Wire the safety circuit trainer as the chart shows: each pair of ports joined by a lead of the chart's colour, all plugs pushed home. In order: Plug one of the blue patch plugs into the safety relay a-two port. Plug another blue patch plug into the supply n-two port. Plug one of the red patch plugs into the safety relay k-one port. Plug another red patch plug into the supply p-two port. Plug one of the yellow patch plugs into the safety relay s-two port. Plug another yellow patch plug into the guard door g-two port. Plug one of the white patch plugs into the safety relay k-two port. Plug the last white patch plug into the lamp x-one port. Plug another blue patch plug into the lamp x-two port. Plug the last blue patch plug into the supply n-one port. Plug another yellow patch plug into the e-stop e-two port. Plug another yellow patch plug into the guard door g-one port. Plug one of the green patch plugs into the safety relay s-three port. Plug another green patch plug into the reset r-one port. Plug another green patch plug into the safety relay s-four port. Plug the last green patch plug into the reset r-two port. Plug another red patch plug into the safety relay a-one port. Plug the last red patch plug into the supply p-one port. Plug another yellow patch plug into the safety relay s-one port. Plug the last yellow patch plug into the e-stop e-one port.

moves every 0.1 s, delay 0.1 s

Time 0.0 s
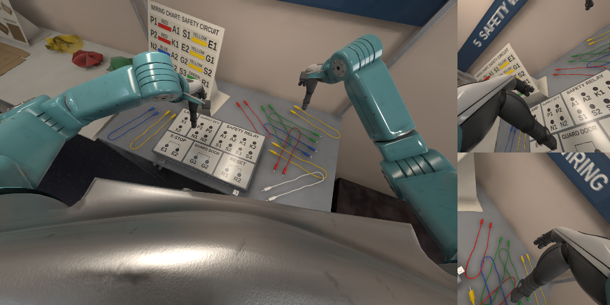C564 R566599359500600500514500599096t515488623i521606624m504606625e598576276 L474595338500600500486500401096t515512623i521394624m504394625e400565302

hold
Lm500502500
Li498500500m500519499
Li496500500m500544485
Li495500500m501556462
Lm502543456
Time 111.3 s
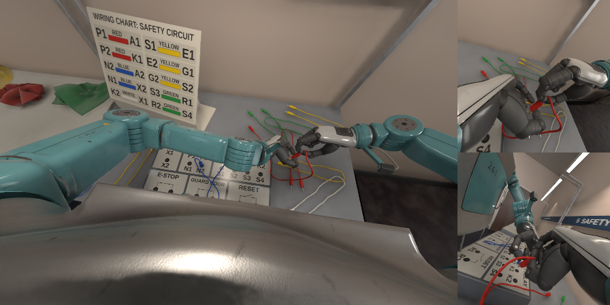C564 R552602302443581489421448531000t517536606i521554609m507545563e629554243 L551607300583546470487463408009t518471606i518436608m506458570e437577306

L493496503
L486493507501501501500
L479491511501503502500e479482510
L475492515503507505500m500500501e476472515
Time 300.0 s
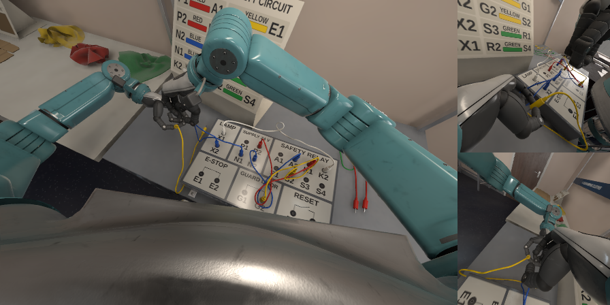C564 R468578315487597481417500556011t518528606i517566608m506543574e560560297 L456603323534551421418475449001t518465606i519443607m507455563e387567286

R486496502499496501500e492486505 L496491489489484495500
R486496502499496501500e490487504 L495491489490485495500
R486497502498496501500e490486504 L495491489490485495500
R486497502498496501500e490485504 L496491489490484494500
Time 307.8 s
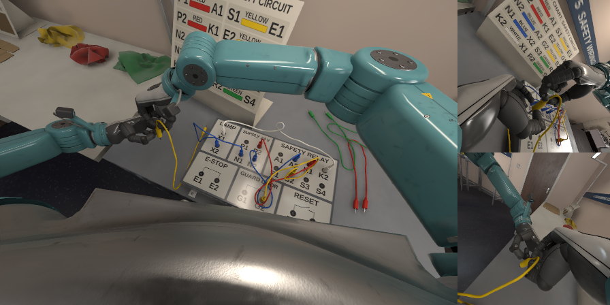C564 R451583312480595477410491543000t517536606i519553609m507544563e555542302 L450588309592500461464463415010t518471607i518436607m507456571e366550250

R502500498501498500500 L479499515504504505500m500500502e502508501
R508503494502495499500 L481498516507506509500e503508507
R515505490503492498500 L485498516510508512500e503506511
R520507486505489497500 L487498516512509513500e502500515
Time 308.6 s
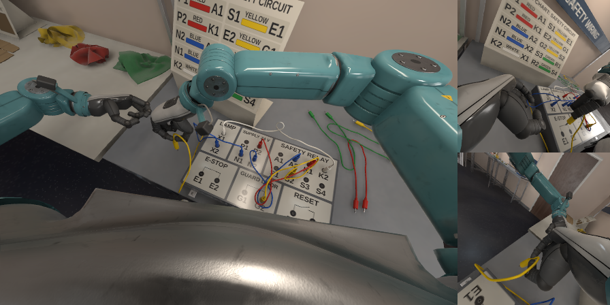C564 R464587303490598484402493518000t517536606i519553609m507544563e563543302 L437588322577537448456473415009t518471607i518436607m507456574e368552258

R524511482506485497500 L490497518512508513500
R524511482506485498500 L491497518513507513500
R524511483506485499500 L492497518513507513500
R524512483507485499500e518501496 L492497519513507512500
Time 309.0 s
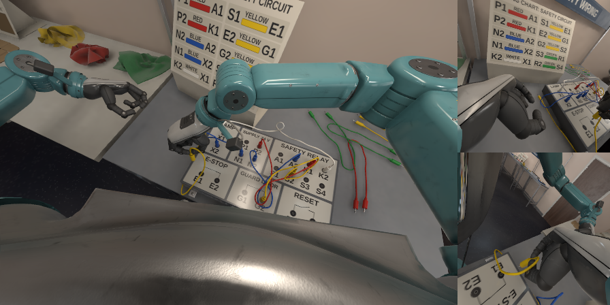C564 R474592296495600492400495496000t517536606i519553609m507544563e571544300 L432588330562560449451480415009t518471607i518436607m507456574e370553264

R523513483507485499500e517500496 L492496519514506512500
R522515483507485499500e516502496 L493496519514506513500
R521516484506486500500 L493497519514506513500
R517516487505488500500 L493497519514506512500
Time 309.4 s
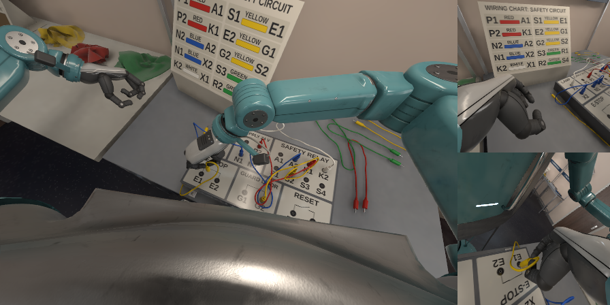C564 R484598289496600502404497473000t517536606i519553609m507544563e579545299 L428586339545579458446487417009t518471607i518436607m507456574e372554270

R512514491503491500500 L494496519515505512500
R507512495 L494496519515505512500
R504509497 L494497520515504512500
R502505499500500500500 L494497520515504512500
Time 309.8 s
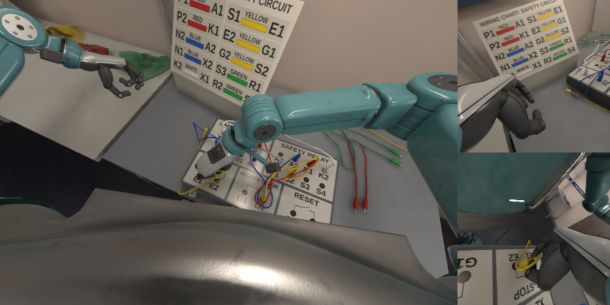C564 R488603286496600506407498463000t517536606i519553609m507544563e583548297 L425586346529591472441494419009t518471607i518436607m507456574e374555275

R500502500 L495497519513503510500
L495497517509502507500
L496498514
R500500500 L498499508
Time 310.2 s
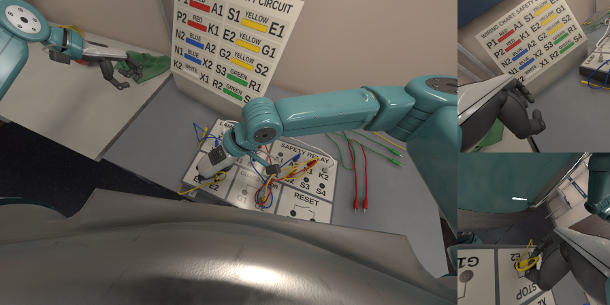C564 R489604286495600506407498463000t517536606i519553609m507544563e583549296 L422585356514598489438500421009t518471607i518436607m507456574e376555278

L499500503501500500500
hold
hold
hold
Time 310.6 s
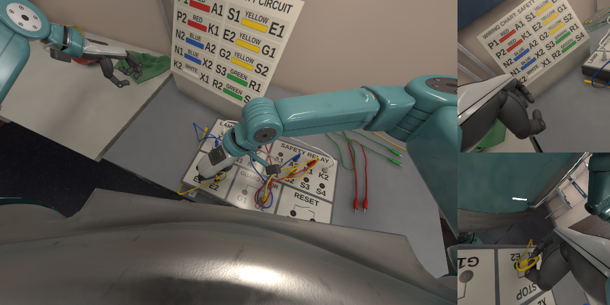C564 R489604286496600506407498463000t517536606i519553609m507544563e583549296 L421584357514599490438500421009t518471607i518436607m507456574e376556279

R499501500
R499503500
R499505500499500500500
R499505500
R500505500
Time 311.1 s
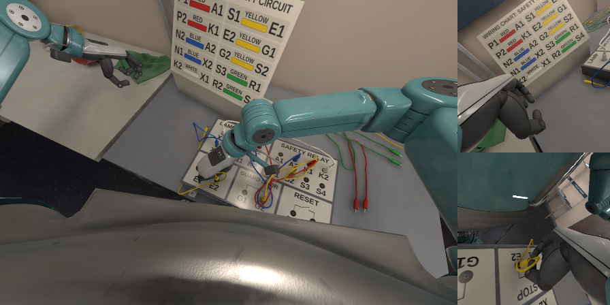C564 R488606286496600505407498463000t517536606i519553609m507544563e583550296 L421584357514599490438500421009t518471607i518436607m507456574e376555279

R500504500
R500503500
hold
hold
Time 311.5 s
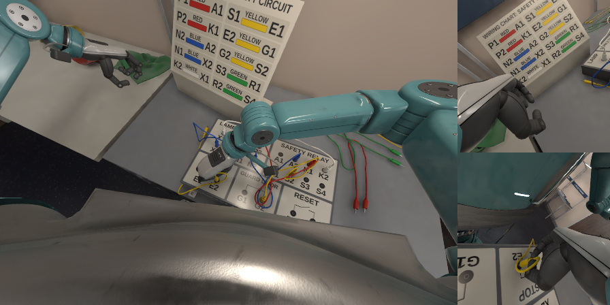C564 R488607286495600505407498463000t517536606i519553609m507544563e583551296 L421584357514599490438500421009t518471607i518436607m507456574e376556279

hold
R500502500
R500503500
R500504500
hold
R501503500
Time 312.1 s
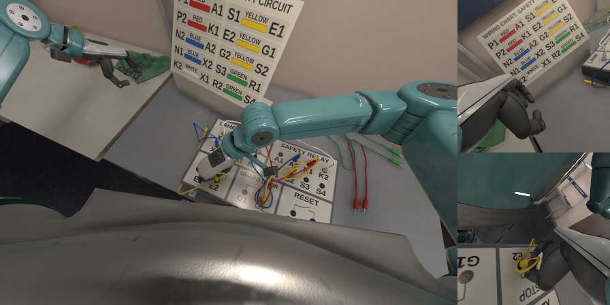C564 R488608286495600505407497463000t517536606i519553608m507544563e583551296 L421584357514599490438500421009t518471607i518436607m507456574e376556279

hold
hold
hold
R501504501498500498500t502514492i503486491m500501500
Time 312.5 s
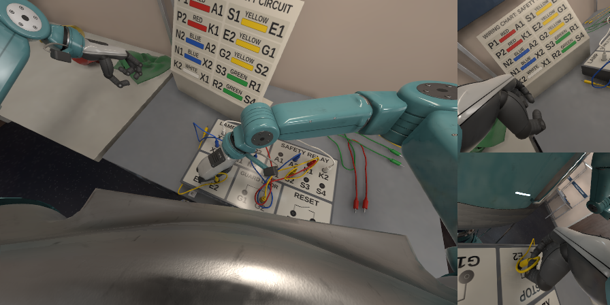C564 R488608285495600505407497463000t517536606i519553608m507544563e583551296 L421584357514599490438500421009t518471607i518436607m507456574e376556279

R501505501496500497500
R501506500496500497500i503485490
R501509500
R501512500499500499500
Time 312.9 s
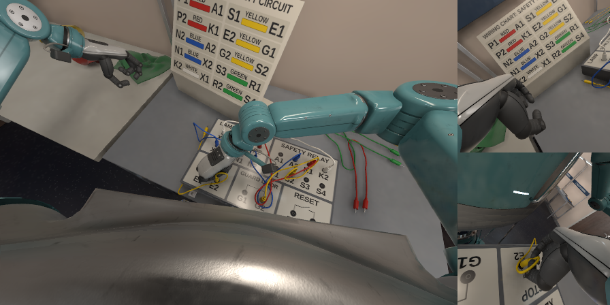C564 R488609286498600501407499463000t517536606i519553608m507545563e582551296 L421584357514599490438500421009t518471607i518436607m507456574e376556279

R502514500
R502514500
R502514500
R502514500
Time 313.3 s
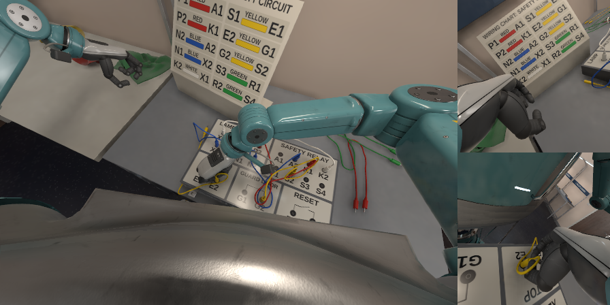C564 R488611286498600500407498463000t517535605i519553607m507545563e581553296 L421584357514599490438500421009t518471607i518436607m507456574e376556279

hold
hold
hold
R502506500t502514494i502488494m500500501 L510506498500499501500
R502501500t502506497i501497497m500499505 L522514495500497501500
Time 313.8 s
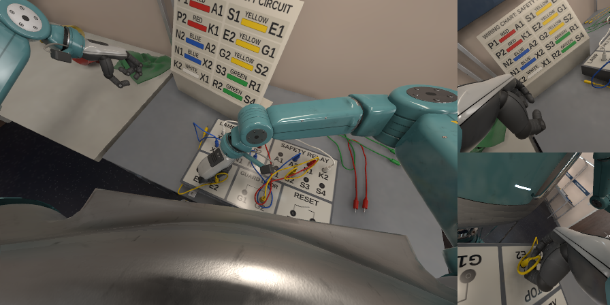C564 R488611286498600500407498463000t517535605i519553607m507545563e581553296 L421584357514599490438500421009t518471607i518436607m507456574e376556279

R502498500t501498500i499507500m500499506 L533521491501494502500
R502494500t501494501i498511500m500498508 L539524489502492503500
R501486499t500492502i498512501m500499507 L541526488503491503500
R500479500t500495501i499506501e501484503 L541527488503491503500
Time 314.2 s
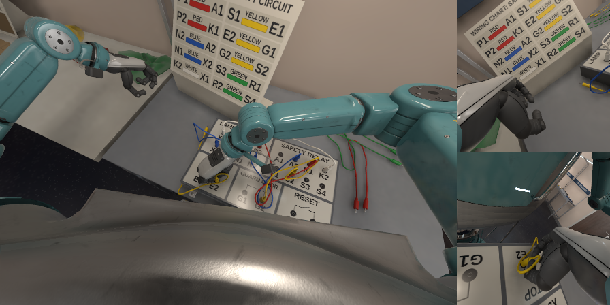C564 R489610285499600500407499463002t518534606i519558607m507544569e581552296 L434592354511599492445499417009t518471607i518436607m507456574e377559278

R499470500t500499500 L541528489502491504500
R500465500m500501501 L541529489502491504500
R501473499 L541528489502490504500
R500486500 L541529488502490504500
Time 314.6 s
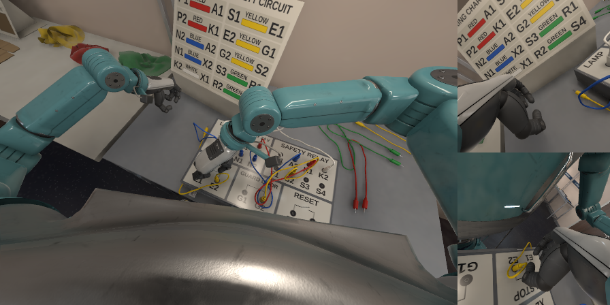C564 R489598286499600500407499463009t517530607i518565608m507543574e582545298 L451605349506600496456500410009t518471607i518436607m507456574e385569281

L540530489502491504500
L537530490501491504500
R500501500 L528524493501494503500
L517518495501497501500
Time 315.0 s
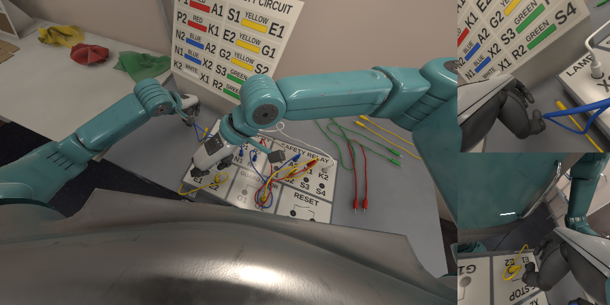C564 R489595286499600500407499463009t517530607i518565608m507544574e582543298 L468617345501600499469499405009t518471607i518436607m507456574e399583283

L507510497
L502505499
hold
hold
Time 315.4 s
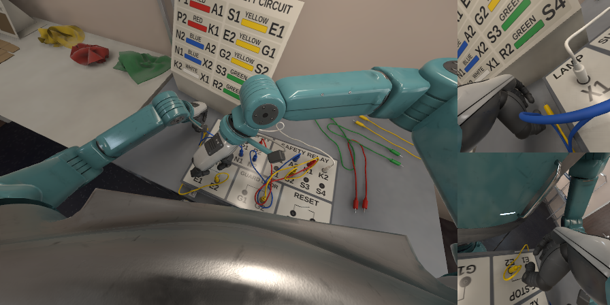C564 R489595286499600500407499463009t517530607i518565608m507544574e582543298 L472622343500600500472500404009t518471607i518436607m507456574e403586283

hold
L508507497500499500500
L515514494500498500500
L515519494
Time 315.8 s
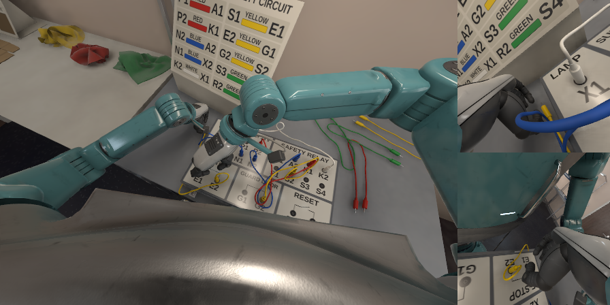C564 R489595286499600500407499463009t517530607i518565608m507544574e582543298 L475625343500600500473500404009t518471607i518436607m507456574e404587283

L510520496500499501500
L506517498
L503512499
L500506500
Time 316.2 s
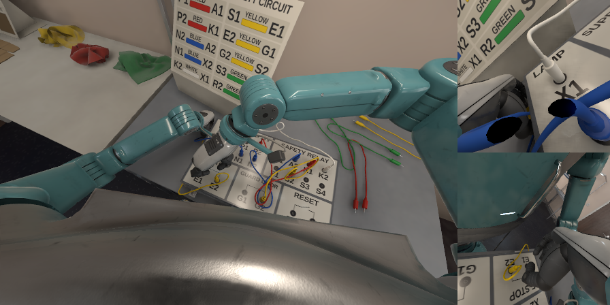C564 R489595286499600500407499463009t517530607i518565608m507544574e582543298 L478632341499600499474499403009t517471607i518436607m507456574e409591281

L497503500
L493502501501499500500
L490501502
L489500503
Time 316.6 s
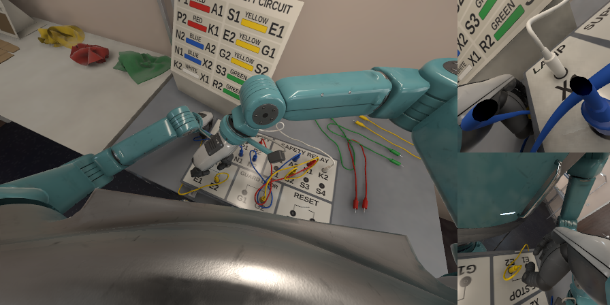C564 R489595286499600500407499463009t517530607i518565608m507544574e582543298 L477633342500600500475500403009t518470606i518436607m507456574e408591280

L489501504500500500500
L491501503t499500500
L495500501
L499497500
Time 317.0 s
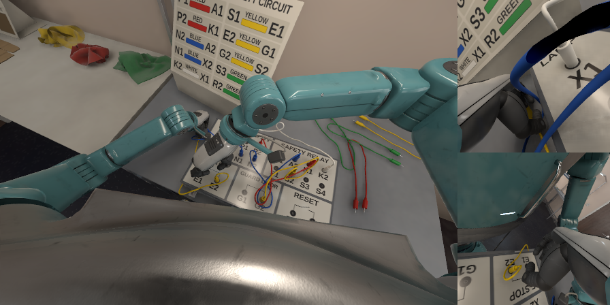C564 R489595286499600500407499463009t517530607i518565608m507544574e582543298 L473633343500600500475500403009t518470606i518436607m507456574e405590279

L501492500
L501484500e497495507
L501478500
L500479500
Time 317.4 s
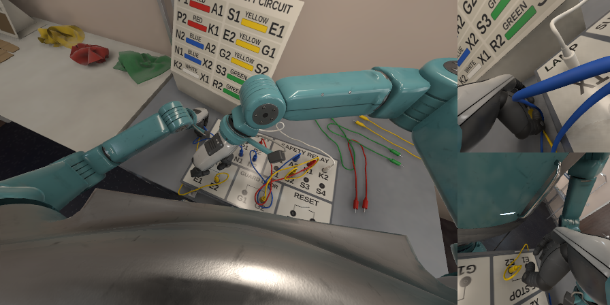C564 R489595285499600500407499463009t517530607i518565608m507544574e582543298 L473628342500600500475500403009t517470606i518436607m507456574e404588281

L500482500
L500489500
hold
hold
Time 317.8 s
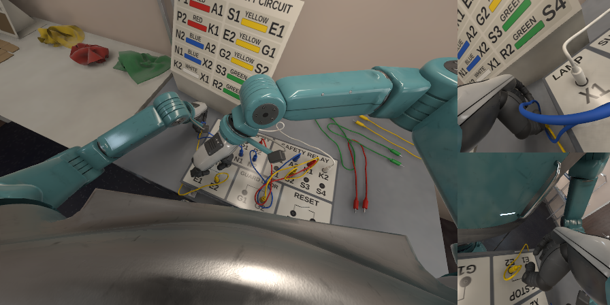C564 R489595285499600500407499463009t517530607i518565608m507544574e582543298 L473621342500600500475500403009t517470606i518436607m507456574e404586283

hold
L494490503500501500500
L488482507500503500500
L489485507500509500500
L494493504500516500500
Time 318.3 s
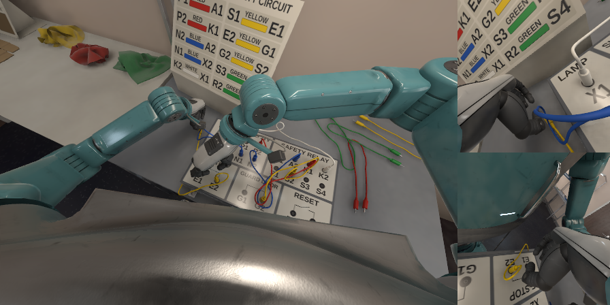C564 R489595285499600500407499463009t517530607i518565608m507544574e582543298 L470618344500600500473500404009t517470606i518436607m507456574e402584284

L497496503500519500500
L497497503500519500500
L498498504500519500500
L499500504500519499500
